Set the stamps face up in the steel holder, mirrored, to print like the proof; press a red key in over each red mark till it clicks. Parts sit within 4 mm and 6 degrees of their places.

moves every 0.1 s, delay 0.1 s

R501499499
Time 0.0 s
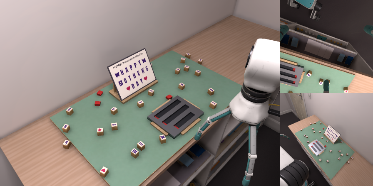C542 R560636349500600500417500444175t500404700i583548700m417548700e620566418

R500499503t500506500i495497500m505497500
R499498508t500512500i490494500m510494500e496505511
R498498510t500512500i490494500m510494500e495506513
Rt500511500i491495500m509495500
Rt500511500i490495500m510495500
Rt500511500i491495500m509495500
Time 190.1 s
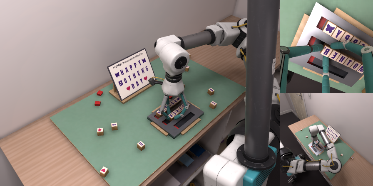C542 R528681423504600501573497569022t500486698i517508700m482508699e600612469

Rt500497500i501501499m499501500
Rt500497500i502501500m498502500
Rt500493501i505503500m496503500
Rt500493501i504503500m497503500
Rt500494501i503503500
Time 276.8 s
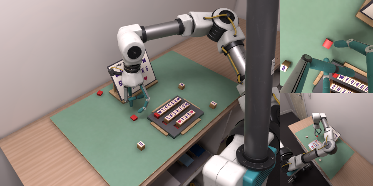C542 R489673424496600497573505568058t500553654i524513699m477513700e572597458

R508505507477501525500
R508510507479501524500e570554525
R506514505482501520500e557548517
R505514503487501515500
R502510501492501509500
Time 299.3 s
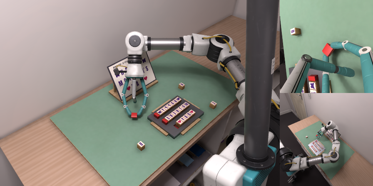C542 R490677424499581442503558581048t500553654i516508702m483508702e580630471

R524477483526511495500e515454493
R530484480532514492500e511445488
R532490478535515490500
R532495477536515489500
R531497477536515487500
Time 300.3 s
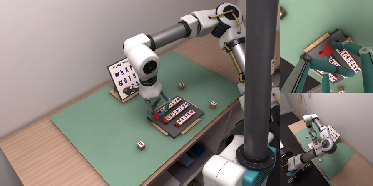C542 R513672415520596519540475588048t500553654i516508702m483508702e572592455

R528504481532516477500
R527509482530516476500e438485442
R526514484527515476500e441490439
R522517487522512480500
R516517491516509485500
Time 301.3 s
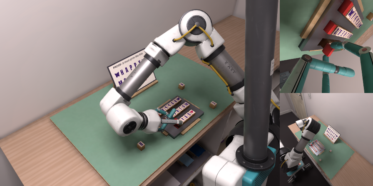C542 R530677409564559549536421549048t500553654i516508702m483508702e539583423

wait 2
R500503498498499500500
R500507498497499499500
R500509499
R500509499
R500507499
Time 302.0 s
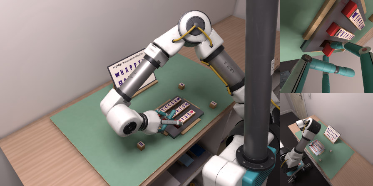C542 R530679409564560548535422551048t500553654i516508702m483508702e538585424

R500505499
R499503501501500501500
R499501501502500502500
R500501500506500506500
R501501498509500509500
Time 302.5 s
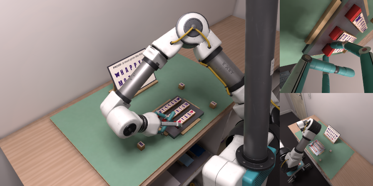C542 R530681409564560548535422551048t500553654i516508702m483508702e537586425

R502503496509500509500
R503504496508500507500
Re498496492
R501502498
R501500498501500501500
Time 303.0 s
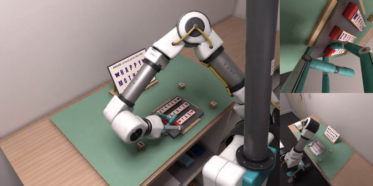C542 R530682409558561554543421543048t500553654i516508702m482508702e537583421

hold
hold
hold
Ri505503500m495503500
Ri504503499
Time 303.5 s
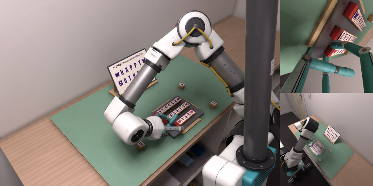C542 R530683409557561555544421542048t500553654i516508702m483508702e537583420

Ri504502499
Ri504503499m497502499
Rm499502499
Ri502502499m499502499
Rm500501499
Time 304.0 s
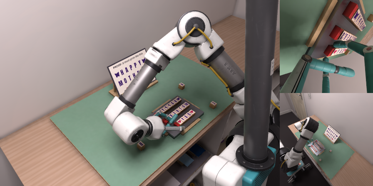C542 R530683409557561555544421542057t500553654i522512701m477512701e537583420

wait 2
R500495499
R500491499
R500485499
R500481498500500501500
R500480499498500503500
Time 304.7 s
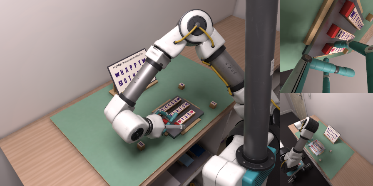C542 R530680409557561555544421542058t500553654i523513700m477513700e538582420

R501480500495500506500
R503483502489500511500
R505486503484500516500e555486540
R507489505480500521500e568490548
R507491505478500523500
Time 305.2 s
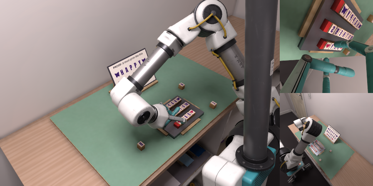C542 R531675409549574547553432551058t500553654i523513700m477513700e549577427

R507494506478500524500
R507496506478500523500
R506499504482501519500
R504500502487501514500e548523535
R502501500492500508500
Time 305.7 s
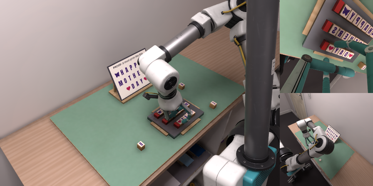C542 R532675410523595523568467565058t500553654i523513700m477513700e578579447

R500500499496500504500
hold
hold
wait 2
Ri496498501m504498501
hold
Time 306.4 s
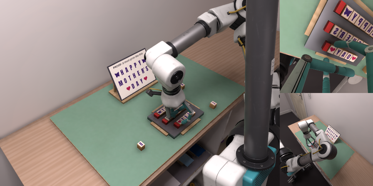C542 R532675410518597518570474567058t500553654i523513700m477513700e585583451

Ri496498501m505498501
Ri495497500m506497500
Ri494497500m506496499
Ri494497499m506496499
Ri494496499m506496499
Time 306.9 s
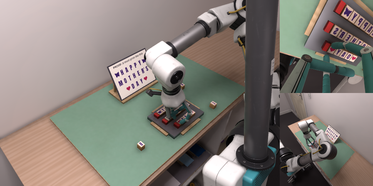C542 R532675410518597518570474567046t500553654i516509701m485509701e585583452

Ri494496499m506497499
hold
hold
hold
R501505499
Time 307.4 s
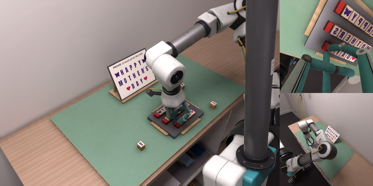C542 R532675410518597518570474567035t500553654i508504700m492505700e585583452

R502510499
R502514499
R501514499
R500513499
R500513499
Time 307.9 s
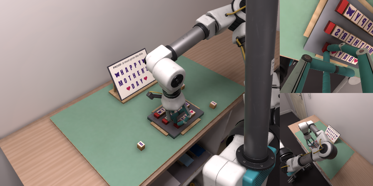C542 R532679410518597518570474567035t500553654i508505699m493505699e584584452

R500515499m500498500
R500517500m500499501
R500517500
R500515501
R501508501
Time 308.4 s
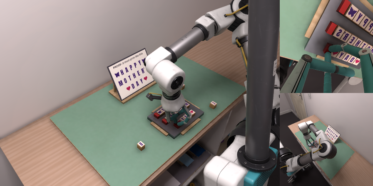C542 R532679410518597519570474567038t500553654i508508698m493508698e583584453

R501500502
R501494501e508498500
R499489501
R490487504500500500500i501499501
R478487507i500499500
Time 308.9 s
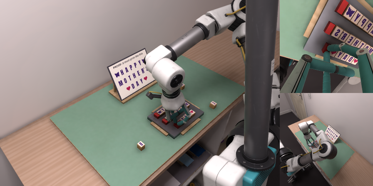C542 R532678411519597518570474567035t500553654i508505700m493505700e584584452

R469492511
R466498512
R474504509
R485508504
R494511501e495504502
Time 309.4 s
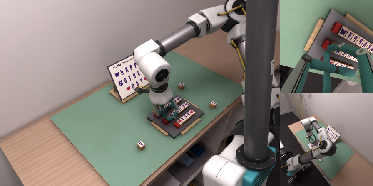C542 R522676415519596518570474567035t500553654i508504700m493505700e579585452

R498512499
R500513499
R500513499
R500515499m500498501
R500517500i500499501m500499501
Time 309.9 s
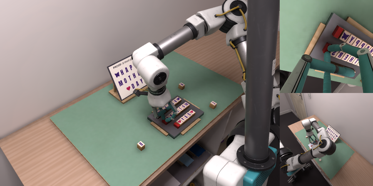C542 R521679415519596519570474567036t500553654i508506698m493507699e576585452

hold
hold
R501508502
R502500502
R502494501
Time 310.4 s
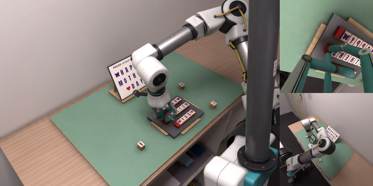C542 R520679415519596519570473566038t500553654i508507698m493509698e576586452

R501489502
R494487507
R486487514e502499500
R479492520
R477498522
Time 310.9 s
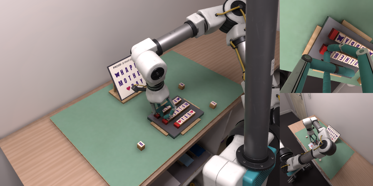C542 R518676418519597518570474567035t500553654i508505700m493506700e577586452

R482504517
R489508509
R496511503
R499512500
R500513499
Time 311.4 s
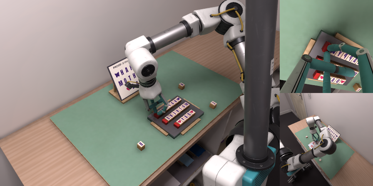C542 R513678423519597518570474567035t500553654i508505700m493506700e575587453

R500513499
R500515499
R500517500
R500517500
R501515501
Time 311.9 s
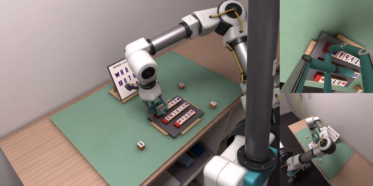C542 R512679423519596519570474566038t500553654i508508698m493509698e574588453

R501508501e502503503
R501500501e505500502
R501494501e506497500
R501488500
R501479499i501499501
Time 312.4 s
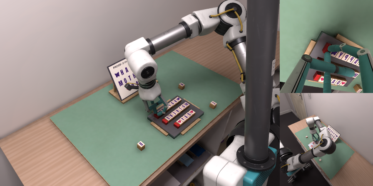C542 R513679423519596519570473567036t500553654i507506699m492507700e574588453

R501472498
R501476498
Ri500499500
hold
hold
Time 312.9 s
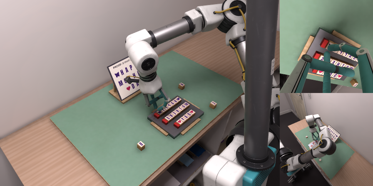C542 R513671424519597518570474567035t500553654i508505700m493506700e577585452

hold
hold
R498479495502500500500t500445541i501501500m498500500
R497460489503499501500t500437544i506504500m493502500e502482486
R494446480507498502500t500444529i511507500m488505500e498472475
R493444471510497503500t500471508i514509500m486508500e494467467
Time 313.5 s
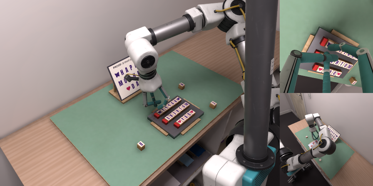C542 R512667423519596519570473566007t500507692i510505700m490506700e577583450

R491451466513496503500t500474503i515509500m485509500e489467463
R489459463514495504500t500476502i515509500m485509500e486469460
R489471462514495504500t500479500i515508500m485509500e483472459
R489483461514495504500t500486500i512507500m488507500
R489494462514495504500
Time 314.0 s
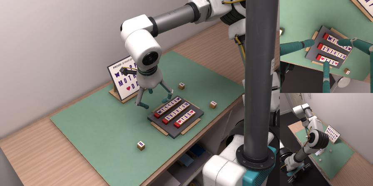C542 R508648412513593535568466565064t500461700i533519700m467519700e573570435

R490501464513496504500e474489468
R492504470511496503500e475497478
R494505477508497503500e479502488
Re486504495
hold
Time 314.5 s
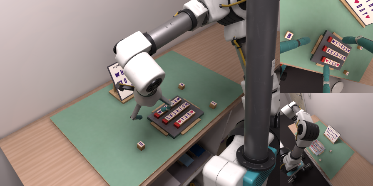C542 R504647401506586550566459563080t500454700i540523700m460523700e564565423

hold
hold
hold
R500499498
hold
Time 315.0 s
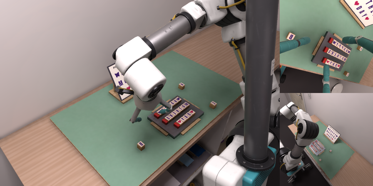C542 R504648399505585552566458563080t500454700i540523700m460523700e562565422

hold
hold
hold
hold
hold
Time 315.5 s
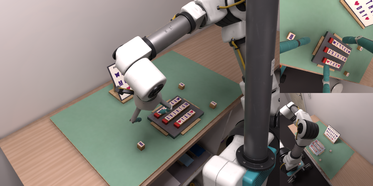C542 R504648399505585552566458563080t500454700i540523700m460523700e562565422

done
